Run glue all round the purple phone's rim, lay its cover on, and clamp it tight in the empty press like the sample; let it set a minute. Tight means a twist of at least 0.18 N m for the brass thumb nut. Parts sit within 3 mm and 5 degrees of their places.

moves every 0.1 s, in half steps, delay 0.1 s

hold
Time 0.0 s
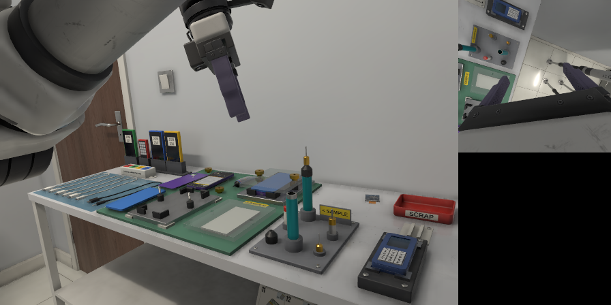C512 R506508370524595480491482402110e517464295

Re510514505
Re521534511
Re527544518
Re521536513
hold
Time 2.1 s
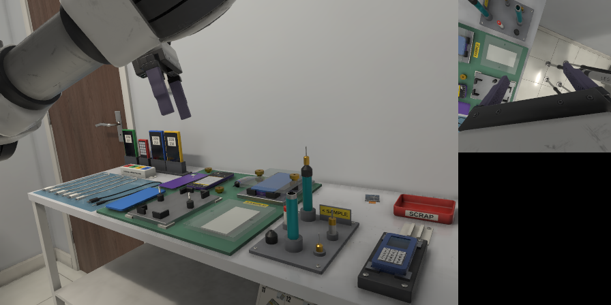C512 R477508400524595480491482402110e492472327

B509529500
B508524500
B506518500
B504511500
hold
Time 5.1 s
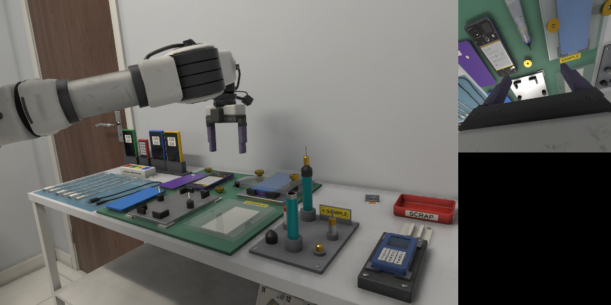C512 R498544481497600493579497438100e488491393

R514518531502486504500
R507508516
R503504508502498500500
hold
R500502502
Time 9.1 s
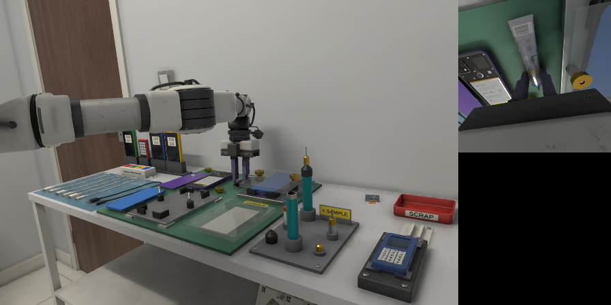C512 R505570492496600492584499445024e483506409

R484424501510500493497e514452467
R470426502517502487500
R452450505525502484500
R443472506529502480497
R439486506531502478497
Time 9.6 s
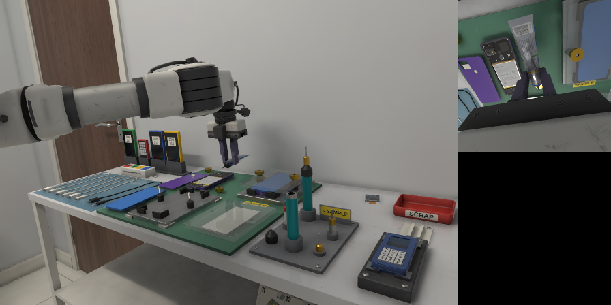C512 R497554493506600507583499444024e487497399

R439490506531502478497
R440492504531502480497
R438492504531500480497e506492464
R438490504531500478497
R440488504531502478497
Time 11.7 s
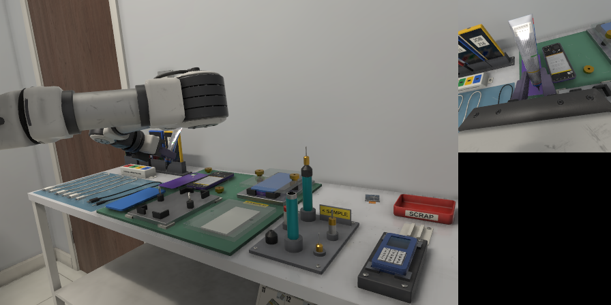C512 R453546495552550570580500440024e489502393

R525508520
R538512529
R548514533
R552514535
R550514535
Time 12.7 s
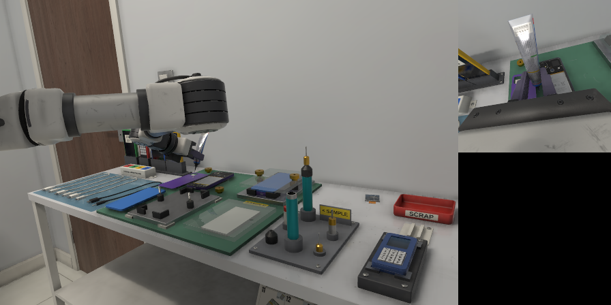C512 R474553510552550569580500440024e489504393

R513516509
R504512504
hold
hold
R500500500
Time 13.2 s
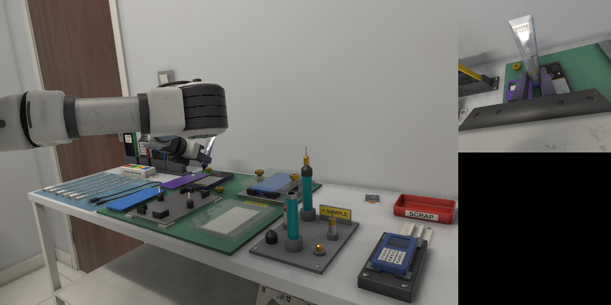C512 R478556513552550569580500440024e489506394

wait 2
R500504500
R502510500
R509508513
R518502525
R522500529
R522500529
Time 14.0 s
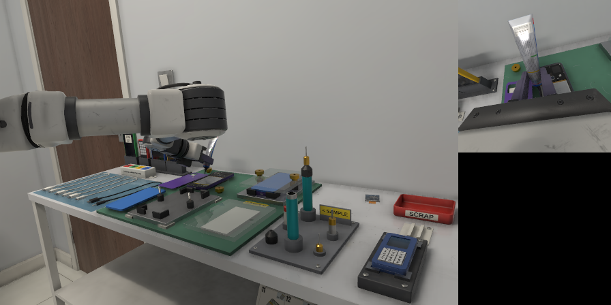C512 R480558516552550569580500440024e488507396

R522500531
R522500531
R522500531
R520500529
R517500523
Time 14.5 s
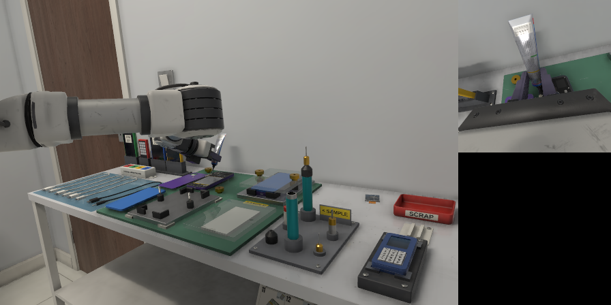C512 R486558524552550569580500440024e487508401

R511500515
R509500509
R512500505
R514500501
R516500495
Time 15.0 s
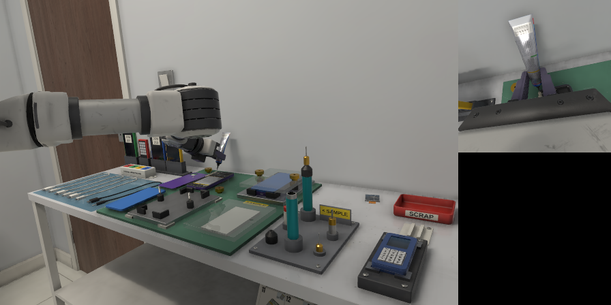C512 R489558529552550569580500440024e486508403

R521498485
R527498480
R529500478e507490480
R531500478
R531498478
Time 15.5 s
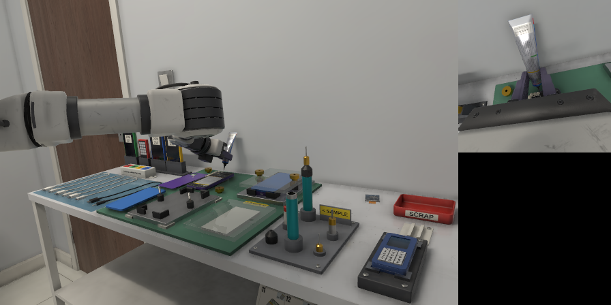C512 R496558525552550569580500440024e488507399

R529500480
R521500485
R515500489
R509500489
R505500486
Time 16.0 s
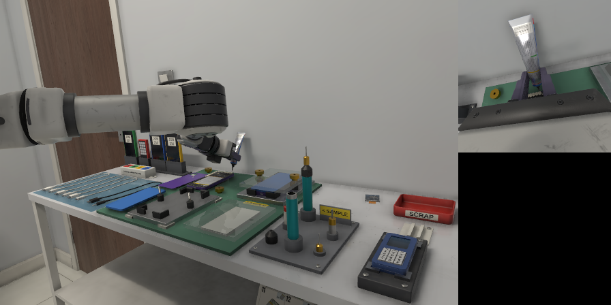C512 R503558521552550569580500440024e489506393

R499498486
R493498484
R485500479
R480500473
R478500469
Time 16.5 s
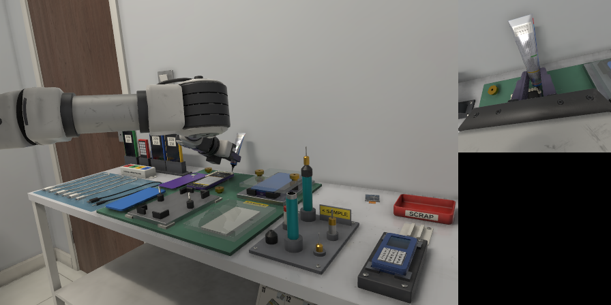C512 R502558516552550569580500440024e490505389

R478498469
R478498469
R478500469
R480500471
R483500477
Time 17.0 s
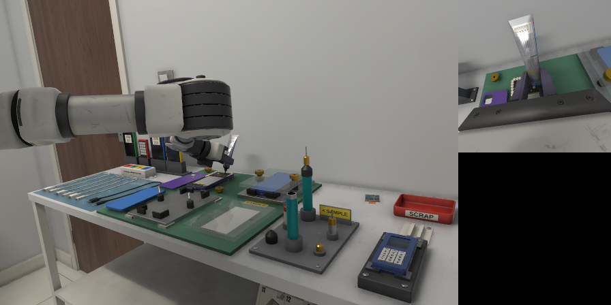C512 R496558507552550569580500440024e491505383

R491500487
R496500496
hold
hold
R493498490
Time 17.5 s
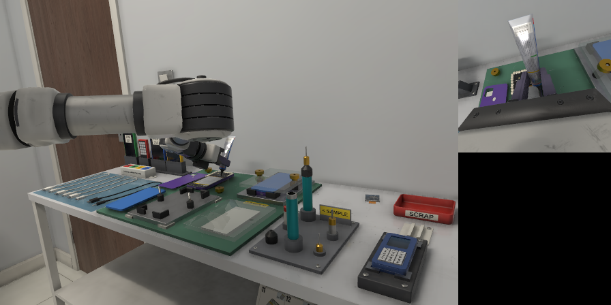C512 R493558504552550569580500440024e492506380

R483498477
R480500471
R478500469
R478500469
R478500469
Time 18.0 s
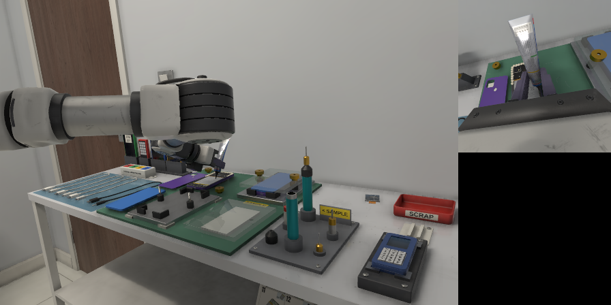C512 R489558498552550569580500440024e492506376

R478500469
R478500471
R482500475
R485500479
R487500483
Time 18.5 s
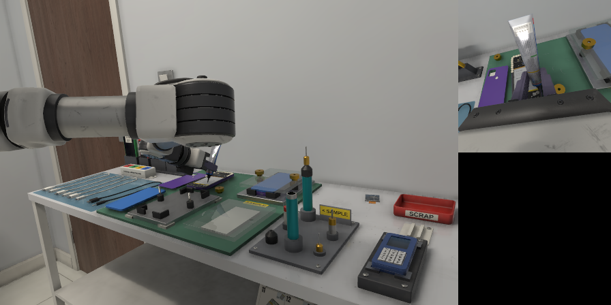C512 R484558490552550569580500440024e492506370

R489500487
R488500495
R486500501
R481500509
R479498513
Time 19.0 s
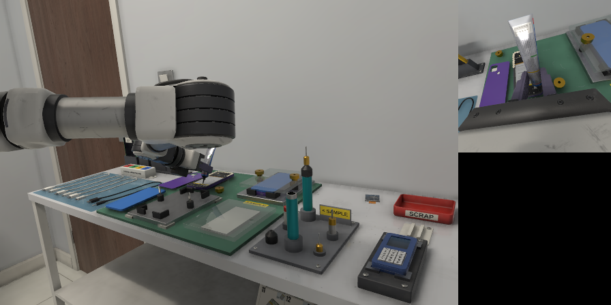C512 R480558488552550569580500440024e492506370

R475498518
R469500522
R469502522
R469500522
R473500518
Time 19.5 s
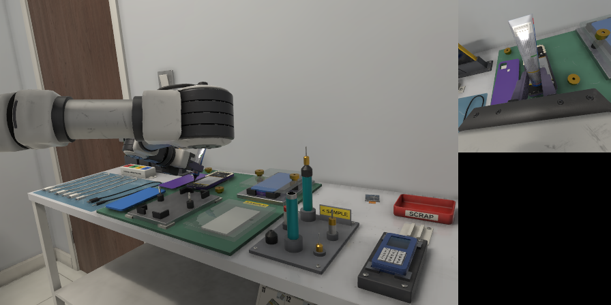C512 R473558493552550569580500440024e492508378

R479500515
R487500511
R491500511
R495500512
R501500514
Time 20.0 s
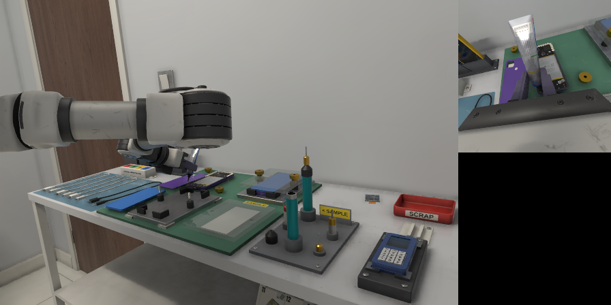C512 R468558497552550569580500440024e491509384

R509500519
R515500523
R518500525
R520498529
R522498531
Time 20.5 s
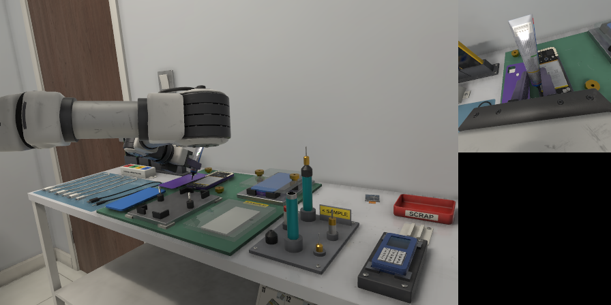C512 R471558503552550569580500440024e490509388

R522500531
R522502529
R522500529
R520500529
R516500525
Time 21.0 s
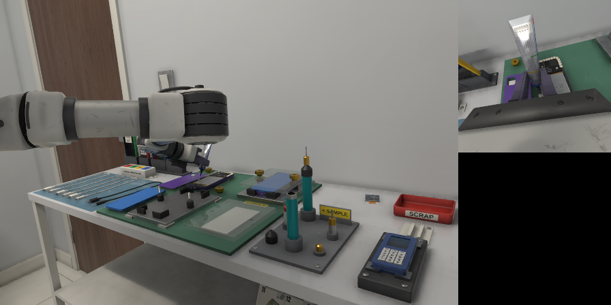C512 R477558511552550569580500440024e489509392

R509500513
hold
R500498500
hold
R500498500
R496488498
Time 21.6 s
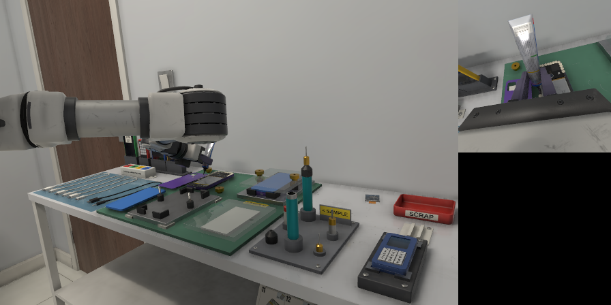C512 R479558514552550569580500440024e489509394

R489476491
R467472476
R447476458
R431478449
R427478445e500484500
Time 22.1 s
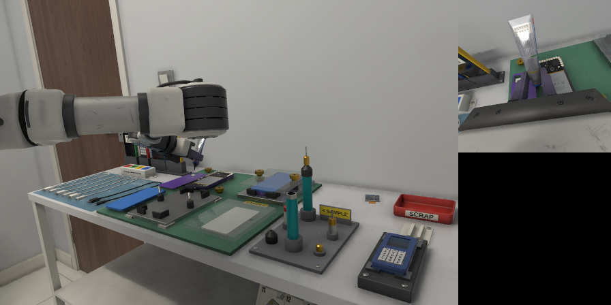C512 R470552507552550569580500440024e489506392

R429478447e500482504
R435478452e497490508
R452484465
R471492478
R487498489
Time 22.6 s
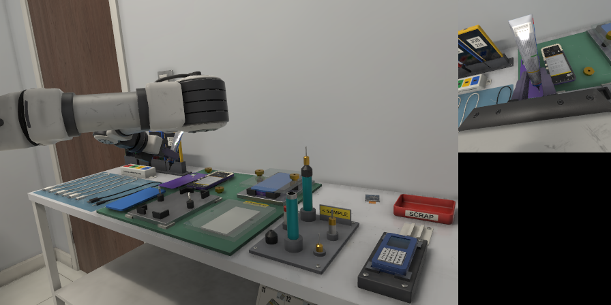C512 R455547495552550569580500440024e489504392

R492498495
hold
hold
hold
R520502507
R541506515
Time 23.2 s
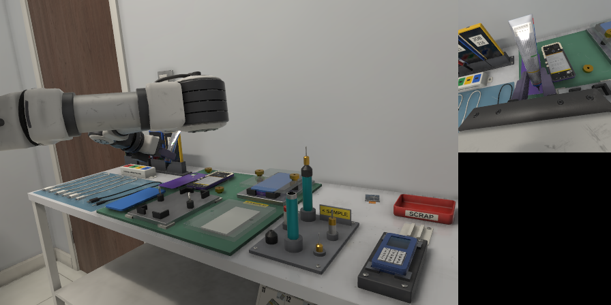C512 R453547494552550569580500440024e489504393

R567512524
R586516532
R598518536
R600518537500500498500
R602518537
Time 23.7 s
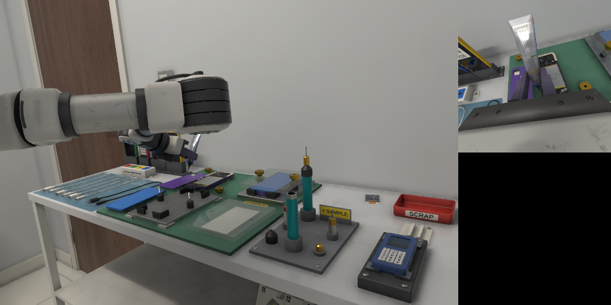C512 R472550501552550569580500440024e491504386

R600518537500500500500
R590516532
R572516527
R543516517
R518518507
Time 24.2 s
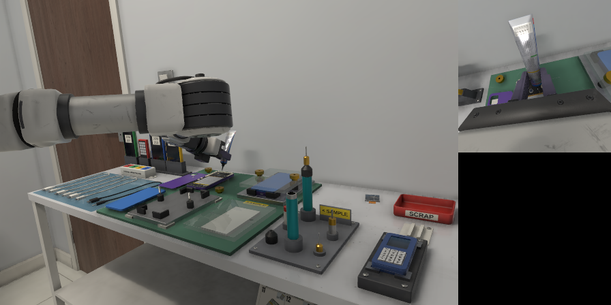C512 R496554510552550569580500440024e491505385

R500514498
R493510490
R485506479
R480502473
R478500469
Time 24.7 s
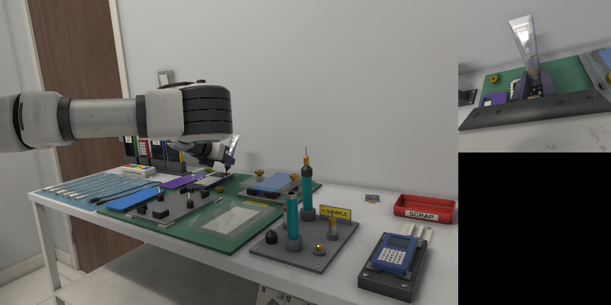C512 R497558509552550569580500440024e491507384

R478500469
R478500469
R478500469
R478500469
R478500469
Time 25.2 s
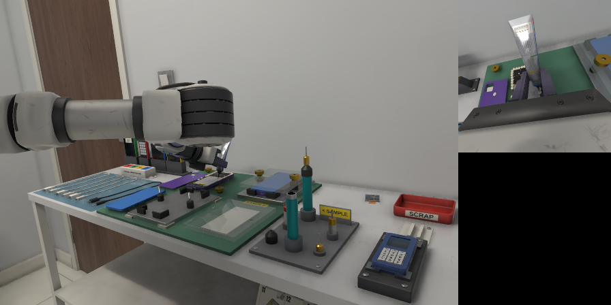C512 R491558501552550569580500440024e492507377

R478500469
R478500469
R476500468
R480500471
R483500477
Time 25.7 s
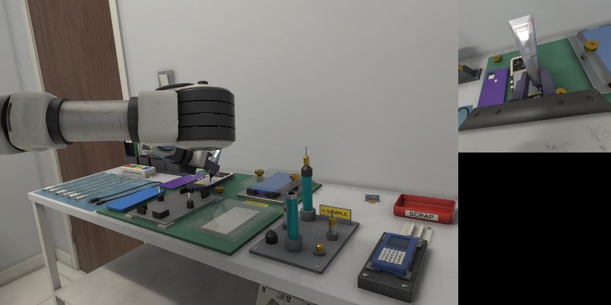C512 R485558492552550569580500440024e492508371

R489500485
R489500491
R488500495
R486500499
R486500505
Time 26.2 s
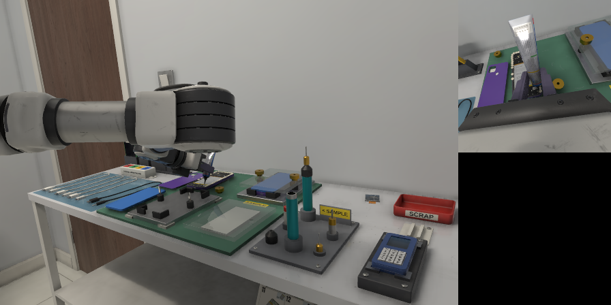C512 R482558488552550569580500440024e492508369

R479500513
R475500518
R481500515
hold
hold
